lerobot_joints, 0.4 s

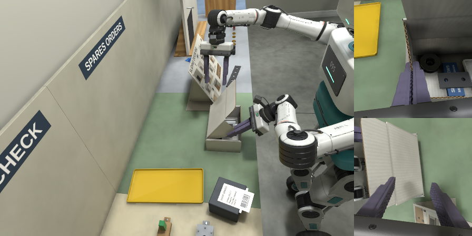R joints 104 18 -83 61 -74 94 -28, 568 -58 278, 4 28 -96, 97 -26 -4, 70. L joints 94 30 -112 129 -149 87 115, 496 102 111, 76 2 -65, 7 -100 5, 2. Torso joints 388. Base. Camera 499 795 891, 23 -69 -69, -97 -18 -14
{"right_j1.pos": 104.0, "right_j2.pos": 18.0, "right_j3.pos": -82.5, "right_j4.pos": 61.0, "right_j5.pos": -73.8, "right_j6.pos": 93.6, "right_j7.pos": -28.3, "right_grip.pos": 54, "left_j1.pos": 93.9, "left_j2.pos": 30.0, "left_j3.pos": -112.1, "left_j4.pos": 128.7, "left_j5.pos": -148.8, "left_j6.pos": 86.9, "left_j7.pos": 114.6, "left_grip.pos": 2, "t1.pos": 387.9, "forward.pos": 0.0, "left.pos": 0.0, "turn_left.pos": 0.0}

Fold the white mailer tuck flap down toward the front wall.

{"right_j1.pos": 104.1, "right_j2.pos": 5.2, "right_j3.pos": -83.0, "right_j4.pos": 46.3, "right_j5.pos": -72.8, "right_j6.pos": 99.9, "right_j7.pos": -42.6, "right_grip.pos": 54, "left_j1.pos": 93.8, "left_j2.pos": 29.9, "left_j3.pos": -112.2, "left_j4.pos": 128.6, "left_j5.pos": -149.0, "left_j6.pos": 86.9, "left_j7.pos": 114.7, "left_grip.pos": 0, "t1.pos": 387.9, "forward.pos": 0.3, "left.pos": 0.0, "turn_left.pos": 0.0}
